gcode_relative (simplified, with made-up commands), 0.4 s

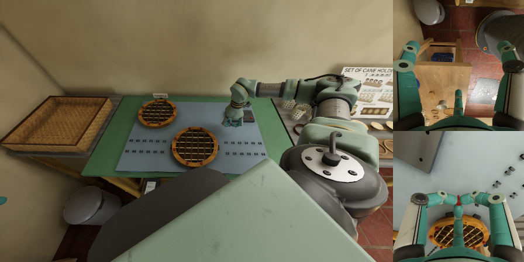R 402 -445 74, 0 -1 -100, -85 53 -1, 7, tips 0 -11 132, 10 6 132, -11 6 132. L 359 401 317, 0 0 -100, 0 -100 0, 142, tips 0 82 147, 71 -41 147, -71 -41 147. Base. Head -30 53. Camera 89 -38 644, 52 -31 -80, -51 -86 0

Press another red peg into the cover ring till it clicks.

T1 G91 G1 X-14.6 Y86.5 Z-4.0 A0.0 B0.0 C0.0 S0.0
T2 G91 G1 X0.0 Y0.5 Z-0.2
